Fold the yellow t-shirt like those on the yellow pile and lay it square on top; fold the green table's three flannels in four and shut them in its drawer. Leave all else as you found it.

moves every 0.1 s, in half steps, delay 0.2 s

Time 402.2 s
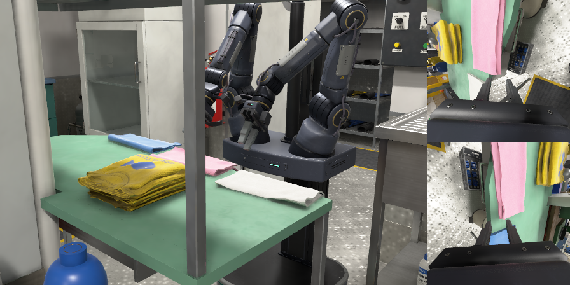C515 R477593605461576449454435439032e531490679 L522593571461576448546565561032e601495593

L498498501503496500500
L496498501506494501503
L492496499507492502500
L489494499508488501504
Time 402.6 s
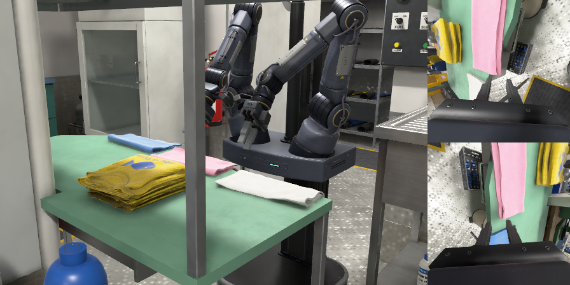C515 R477593605461576449454435439032e531490678 L521593571462577449545564563032e601495593

L487494500511484501500
L486494499513484503503
L483492498514482504500
L480492498515480503500
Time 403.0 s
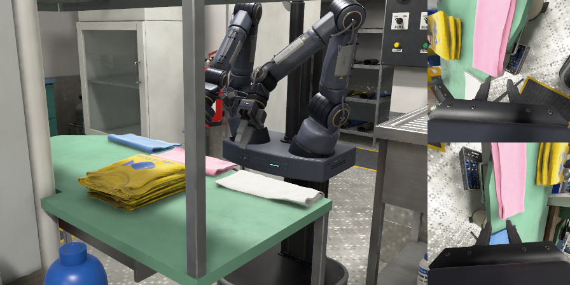C515 R477593605461576449454435439032e531490678 L519592571466581451538559571038e599495592

L477492498517476502500
L477490498518474503505
L477490498519476505500
L476490496521476504500
